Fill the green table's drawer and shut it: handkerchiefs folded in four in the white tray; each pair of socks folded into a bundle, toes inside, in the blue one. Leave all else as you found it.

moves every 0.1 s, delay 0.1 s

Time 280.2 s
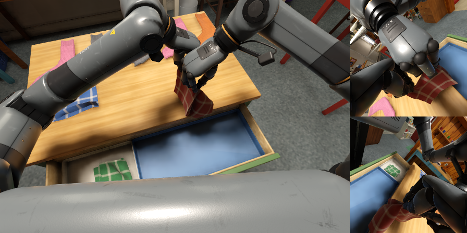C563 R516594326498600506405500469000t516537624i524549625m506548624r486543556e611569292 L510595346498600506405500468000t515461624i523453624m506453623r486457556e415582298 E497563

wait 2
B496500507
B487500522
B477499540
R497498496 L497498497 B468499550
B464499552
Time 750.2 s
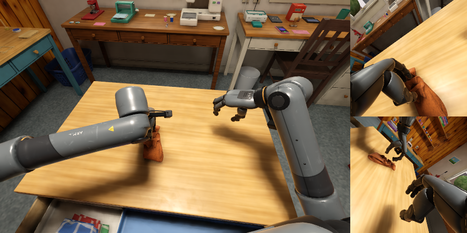C549 R546607352493597523412483543046t516516624i526578625m506578625r487541567e591612261 L480621341501598482501482402039t517481624i526426625m506425624r487459567e398573280 E488549

L502500480504509499500
L502500479504509499500e488497488
L502500478503509500500
L503500478503508500500
L503500479503507500500
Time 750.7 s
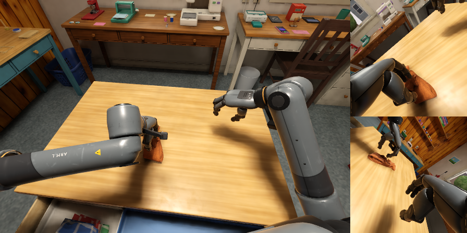C549 R546607353493597523412483543046t516516624i526578625m506578625r487541567e591612261 L481621331499599488486488402039t517481624i526426625m506425624r487459567e393573275 E488549

L502500481503506500500
L501500485502505500500
L501501490
L500500497500501500500
L500500500
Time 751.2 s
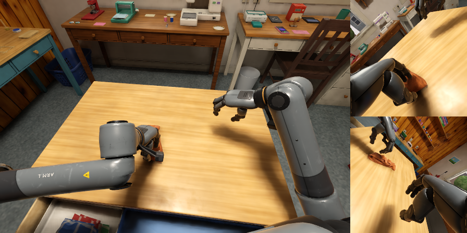C549 R546607353493597523412483543046t516516624i526578625m506578625r487541567e591612261 L482621322498600493476493403039t517481624i526426625m506425624r487459567e390574270 E488549

hold
hold
L500500498501500499500
L501501496503500499500
L500503495505500499500
L500505495505500499500
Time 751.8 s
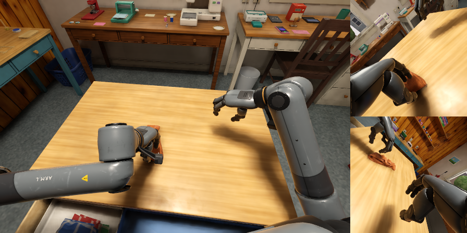C549 R546607352493597523412483543046t516516624i526578625m506578625r487541567e591612261 L482621322499600495476495403039t517481624i526426625m506425624r487459567e390574269 E488549

L500506496505499499500
L501507497506499498500
L501508498507499498500
L500509497506500498500
L500509498506500499500
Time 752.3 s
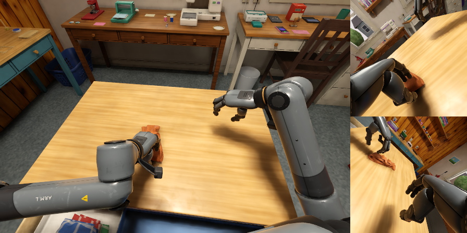C549 R546607352493597523412483543046t516516624i526578625m506578625r487541567e591612261 L482624320502600506477506403039t517481624i526426625m506425624r487459567e388578264 E488549

L501511499506499499500
L501512501504499499500e501507495
L501513503e501503499
L501511505
L501511505
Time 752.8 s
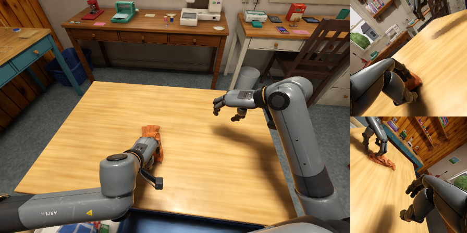C549 R546607353493597523412483543046t516516624i526578625m506578625r487541567e591612261 L482631321503599514478514403039t517481624i526426625m506425624r487459567e389582261 E488549

L501509504
L501507504
hold
Lt500499500m500500501
hold
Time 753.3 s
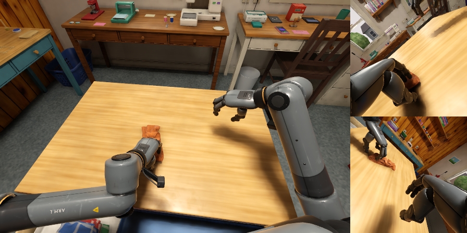C549 R546607353493597523412483543046t516516624i526578625m506578625r487541567e591612261 L483634323503599514478514403039t516482623i526426625m506426624r487459567e390584261 E488549

Lm500501501
Lt501498500
Lt500496500i500503500m500503500
L500503502t500495500i500505500m500506500
Lt500495500
L500502502t500495500i500505500m500506500
L500502503t500495500i500505500m500506500
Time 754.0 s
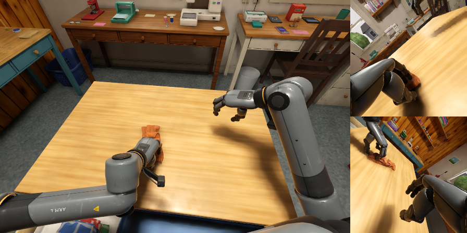C549 R546607353493597523412483543046t516516624i526578625m506578625r487541567e591612261 L483634323503599514478514403031t516478624i526431625m506431625r487459567e390584262 E488549

L500502503t500496500i500505500m500506500
L500502502t500495500i500505500m500506500
L500502502t500495500i500505500m500506500
L500501503t500495500i500505500m500506500
Lt500495500i500505500m500506500
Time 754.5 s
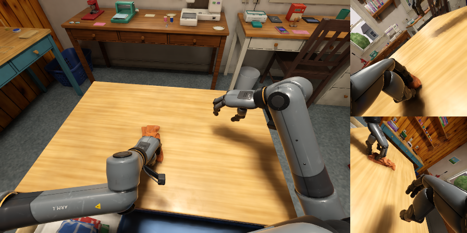C549 R546607353493597523412483543046t516516624i526578625m506578625r487541567e591612261 L483634325503599514478515404015t516471624i525439625m506440625r487459567e391584262 E488549

L500502502500500500500t500495500i500505500m500506500
L500502502t500495500i499505500m500506500
L500502502t500494500i499506500m500506500
L500502502t500494500i499506500m500507499
Lt500493499i499507499m500501499
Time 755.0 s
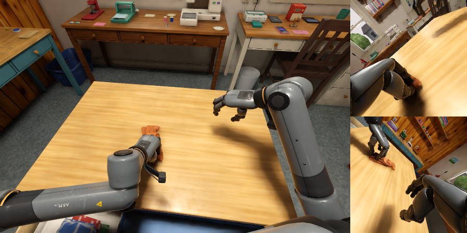C549 R546607353493597523412483543046t516516624i526578625m506578625r487541567e591612261 L484633326503599515478515404004t516466624i524445626m506446626r487459567e391584263 E488549

Lt501492499i499507498
Lt501491497m500505498
Lt502483494i499509496m500510496r500500498
Lt503475490i499514495m500514494r500500497
Lt504473489i499514494
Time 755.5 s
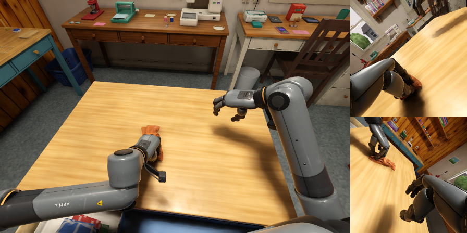C549 R546607353493597523412483543046t516516624i526578625m506578625r487541567e591612261 L484634326503599515478515404000t516464624i524447625m506448624r487459565e391584263 E488549

Lm500512494r500500497
Li499514494r500500497
hold
Lr500500497
hold
L499502501499500500500r500499497
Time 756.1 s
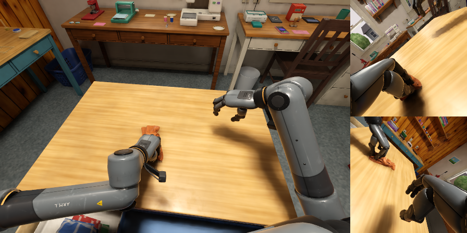C549 R546607353493597523412483543046t516516624i526578625m506578625r487541567e591612261 L484634326503599515478515404000t516464624i524448625m506449625r487459560e391584263 E488549

L499500501497499500500
L499498501495498501500r500499498
L500496502493498502500r500499498
L500494503492498502500
L500492504491498502500r500499499
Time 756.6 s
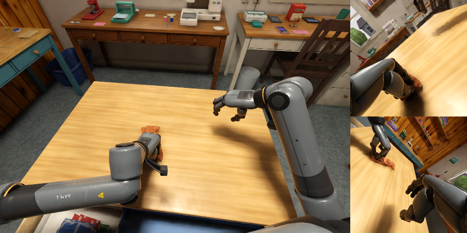C549 R546607352493597523412483543046t516516624i526578625m506578625r487541567e591612261 L484632327501600505480505402000t516465624i524448625m506450624r486458557e393582267 E488549

L499490504491498502500e504489515
L499488505492496501500e504489515
L499487506492494501500
L499486507492493501500
L498486508493493501500
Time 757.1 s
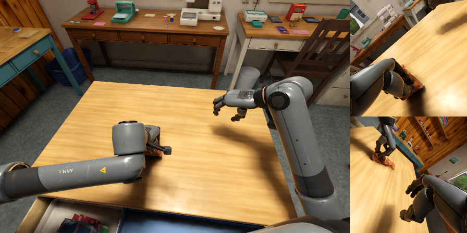C549 R546607352493597523412483543046t516516624i526578625m506578625r487541567e591612261 L483626329499600491488491401000t516465624i524448625m506450624r486457556e394578273 E488549

L498487509493492501500
L498490509492493501500
L498492509492494500500
L497493509493494500500
L498493508493494500500
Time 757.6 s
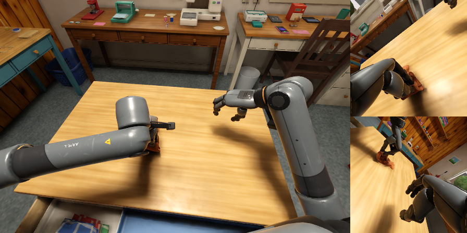C549 R546607352493597523412483543046t516516624i526578625m506578625r487541567e591612261 L482620333501597476502476403000t515465624i524449625m506450624r486457556e399575280 E488549

L498495507494495500500
L498496507495496500500
L499497506496497500500
hold
hold
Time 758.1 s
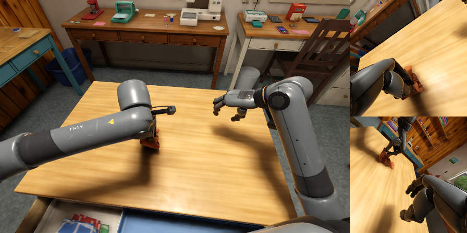C549 R546607352493597523412483543046t516516624i526578625m506578625r487541567e591612261 L481618336503595468508467406000t515465624i524449625m506450624r486457556e402574283 E488549

hold
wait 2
L499500502498499500500
L498501505497498500500
L498500507496497500500
L498500508495497499500
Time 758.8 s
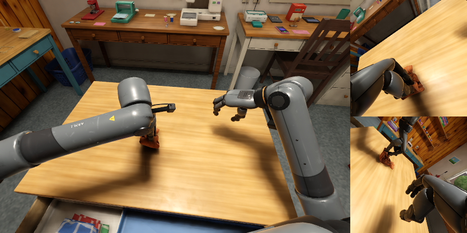C549 R546607353493597523412483543046t516516624i526578625m506578625r487541567e591612261 L481619337504594465510465407000t515465624i524449625m506450624r486457556e403574284 E488549

L498500509495497499500
L497501509495497499500
L497501510495497499500
L497501511494497499500
L497501511494497500500
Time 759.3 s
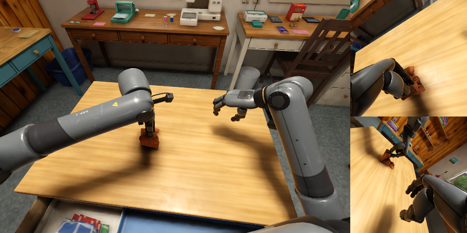C549 R546607353493597523412483543046t516516624i526578625m506578625r487541567e591612261 L480619342508590456514455412000t515465624i524449625m506450624r486457556e406573287 E488549

L497502511494496499500
L496503512493496499500m500511494
L496505512493497499500
L496506512494497498500
L496507512494496498500
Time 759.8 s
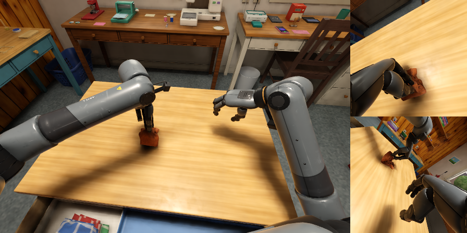C549 R546607352493597523412483543046t516516624i526578625m506578625r487541567e591612261 L478621348512583446518444419000t515465624i524449625m506450624r486457556e410573290 E488549

L496507511494496498500
L496508511494497499500
L497508510494497499500
L497508510495497499500
L497508510496498498500
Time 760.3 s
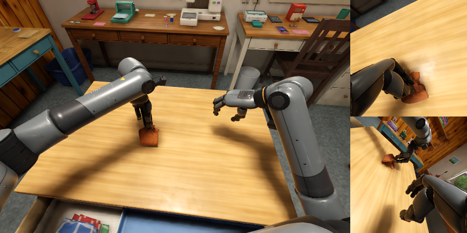C549 R546607352493597523412483543046t516516624i526578625m506578625r487541567e591612261 L476625353518575437522434428000t515465624i524449625m506450624r486457556e416573293 E488549

L497508509496498498500
L497508507497498499500
L497507506498499499500
hold
L499501501499500500500
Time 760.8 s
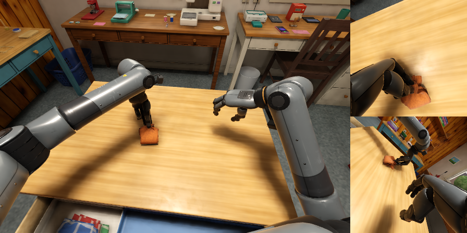C549 R546607352493597523412483543046t516516624i526578625m506578625r487541567e591612261 L475629357522571433521430432000t515465624i524449625m506450624r486457556e420573295 E488549

L500500500
hold
hold
L500500500
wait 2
L500501501t504476491i499510496m500508495r500500501
L500502502t503490496i500498499m500497499r500502504
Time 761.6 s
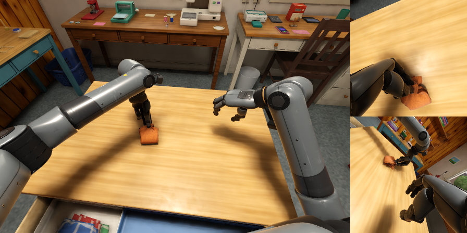C549 R546607352493597523412483543046t516516624i526578625m506578625r487541567e591612261 L475629357522571433522429433000t515465624i524449625m506450624r486457556e421573295 E488549

L499502502t502506499i501486500m500484500r500501505
L499502503t502512500i502482500m500482501r500503507
L499501503t501515500i502482499m500482500r500502507
L499500503t500509500i501491499m500492500r500501505
L499499504i500497500
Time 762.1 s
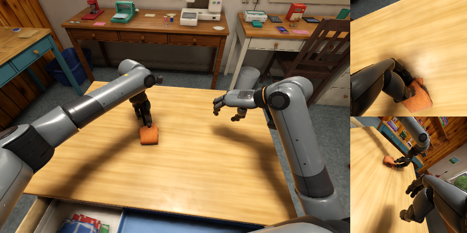C549 R546607352493597523412483543046t516516624i526578625m506578625r487541567e591612261 L475630358522571433521429433025t517474624i525432625m506432625r487460564e422573296 E488549

L499498504
L499497503m500501500
L499497503i500501500
L499495505501500500500t500499500
L498493508503501501500
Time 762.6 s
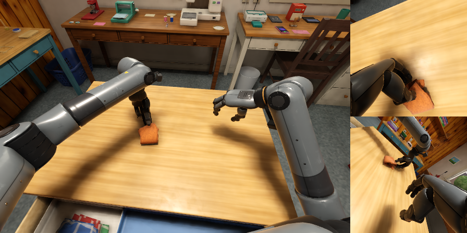C549 R546607352493597523412483543046t516516624i526578625m506578625r487541567e591612261 L474629360522571433522429433031t517477623i526429625m506430624r487460566e423572296 E488549

L498491508504501501500
L498490507504502501500
L499488505505503502500e495492500
L500488503506504502500e493492500
L500488501507505501500
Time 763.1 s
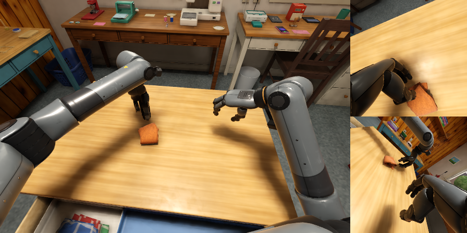C549 R546607352493597523412483543046t516516624i526578625m506578625r487541567e591612261 L473624364518575437521434427030t517476623i526430625m506430624r487460566e423569297 E488549

L500488500506506501500
L500489500506505502500
L501489500506504502500
L500491499505504501500
L500493499503503500500
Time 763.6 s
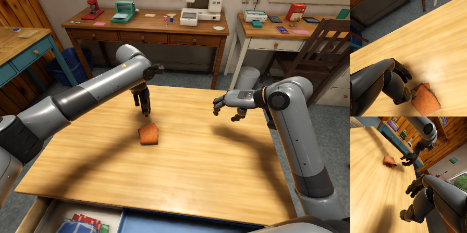C549 R546607352493597523412483543046t516516624i526578625m506578625r487541567e591612261 L473618365510584446515445418030t517476623i526430625m506430624r487460566e417566296 E488549

L500496500502502500500
hold
L500500500
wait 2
Lt500504501i500495501m500498501r500500501
Lt500515502i502483502m500489502r500501513
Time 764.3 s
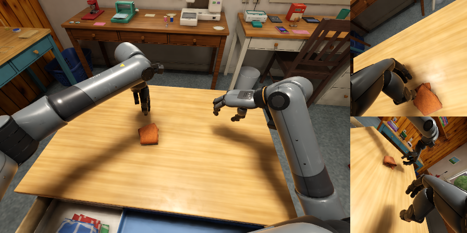C549 R546607352493597523412483543046t516516624i526578625m506578625r487541567e591612261 L473616365508585448513447416030t517476623i526430625m506430624r487460566e417566296 E488549

Lt500527500i502475501m500477502r500489539
Lt500529498i503471497m500474501r497454553
Lt500523497i502480497m500474498r495436540
Lr495445515
hold
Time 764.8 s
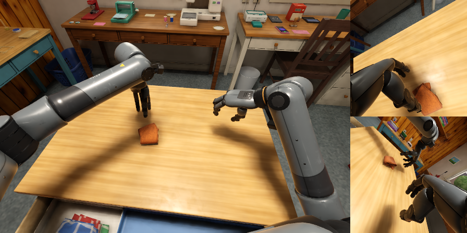C549 R546607352493597523412483543046t516516624i526578625m506578625r487541567e591612261 L473617365508585448513447416092t517507623i529397624m506402626r485422622e417566296 E488549

Lr499490498
hold
L500499499501503500500
L500498497502506499500
L500497496503507499500
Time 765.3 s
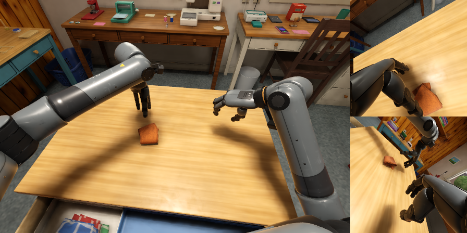C549 R546607352493597523412483543046t516516624i526578625m506578625r487541567e591612261 L473616365507585449511448415096t517513622i529394623m506393624r482393621e416566295 E488549

L500497496504508499500
L501498496504510498500
L501498495504510498500
L501498495504510498500
L501498495505511498500
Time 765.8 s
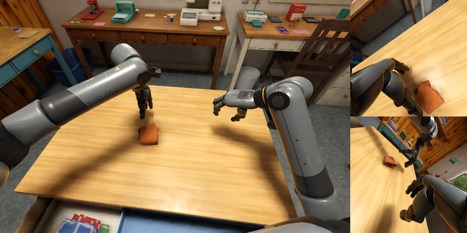C549 R546607352493597523412483543046t516516624i526578625m506578625r487541567e591612261 L473615363502589454495454411096t517513622i529394623m506393624r482393621e411567293 E488549

L501498494505512498500
L500498494505513498500
L500498494506513498500
L501499493506513498500
L501499493505514498500
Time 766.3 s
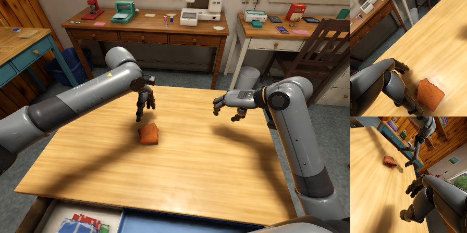C549 R546607352493597523412483543046t516516624i526578625m506578625r487541567e591612261 L473614361496593463474463411096t517513622i529394623m506393624r482393621e407568289 E488549

L501499494505514497500
L501500493506514497500e489501491
L501500493506514498500e489499491
L501499493506515498500
L501500493506515497500
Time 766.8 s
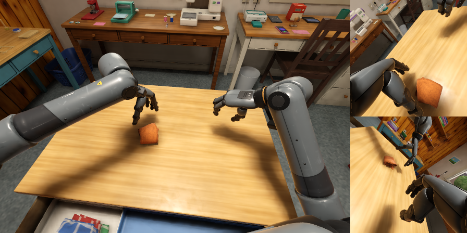C549 R546607353493597523412483543046t516516624i526578625m506578625r487541567e591612261 L474614357491597477448476418096t517513622i529394623m506393624r482393621e400569284 E488549

L500500493505515497500
L500500493504514497500
L501501493502515496500
L501502494501515496500
L500503495501514496500
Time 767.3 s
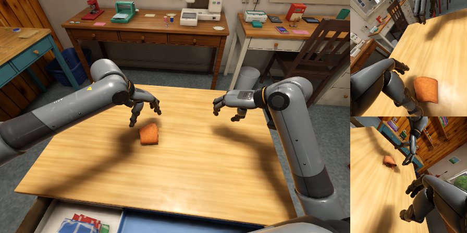C549 R546607353493597523412483543046t516516624i526578625m506578625r487541567e591612261 L474614354493599487425486435096t517513622i529394623m506393624r482393621e397571280 E488549

L500504494501514497500
L501503494501514497500
L501503494501514496500
L501505494501513496500
L501506495501512497500
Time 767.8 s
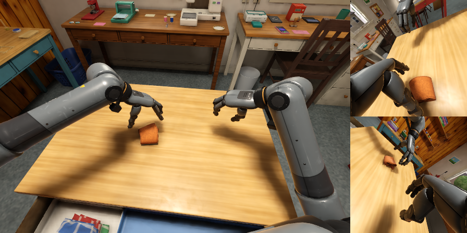C549 R546607352493597523412483543046t516516624i526578625m506578625r487541567e591612261 L474616351496599491410493457096t517513622i529394623m506393624r482393621e396572278 E488549

L501505496501512498500
L501504496500511498500
L501504496500510497500
L500504496501509497500
L500504496501508498500
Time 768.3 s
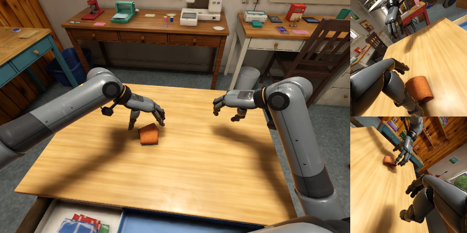C549 R546607352493597523412483543046t516516624i526578625m506578625r487541567e591612261 L475619349500600492403498476096t517513622i529394623m506393624r482393621e397574278 E488549

L501503497500507499500
L501502498500505499500
hold
hold
hold
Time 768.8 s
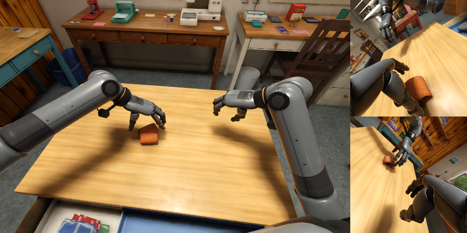C549 R546607353493597523412483543046t516516624i526578625m506578625r487541567e591612261 L475620348501600493401500485096t517513622i529394623m506393624r482393621e398575279 E488549

L500503500
L500507500
L500510500
L500511500
L500512500
L499513500
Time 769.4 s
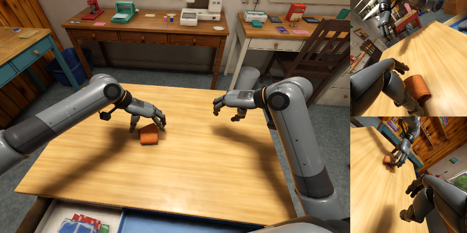C549 R546607352493597523412483543046t516516624i526578625m506578625r487541567e591612261 L476624348501600493401500485096t517513622i529394623m506393624r482393621e398576278 E488549

L499514500
L500514500
L501513500
L500511500
L500510500e500500500
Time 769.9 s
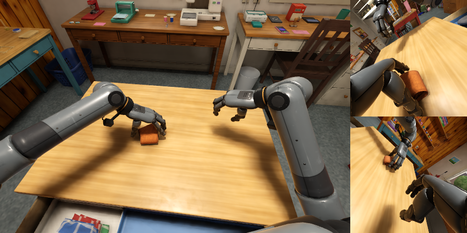C549 R546607352493597523412483543046t516516624i526578625m506578625r487541567e591612261 L476632348501600493401500485096t517513622i529394623m506393624r482393621e399579277 E488549

L500508500
L500504500
hold
hold
hold
Lt500495501i499505501m500506500r500505500
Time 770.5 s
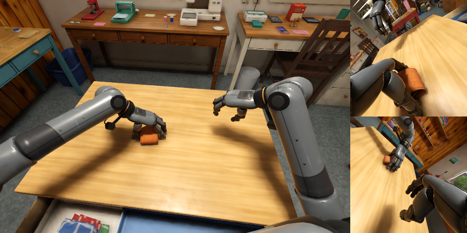C549 R546607353493597523412483543046t516516624i526578625m506578625r487541567e591612261 L476635348501600493401500485096t517513622i529394623m506393624r482393621e399579278 E488549

Lt500490501i499511501m500512500r501511500
Lt500489501i499511501m500513500r501511500
Lt500487500i499512500m500513500r501511500
Lt500486500i499512500m500512500r501511500
Lt500486500i499511500m500512500r501511500
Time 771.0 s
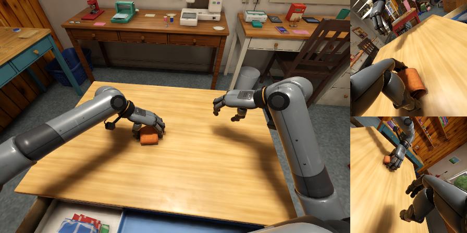C549 R546607353493597523412483543046t516516624i526578625m506578625r487541567e591612261 L476635348501600493401500485068t517496623i527411625m506411624r484409621e399579278 E488549

Lt500497500i500501500m500501500
Lt500494500i500502500m500501500r501507500
Lt500491500i500505500m500502500r501506500
Lt501488500i499507500
Lt501490500i500506500m500504500r500503500
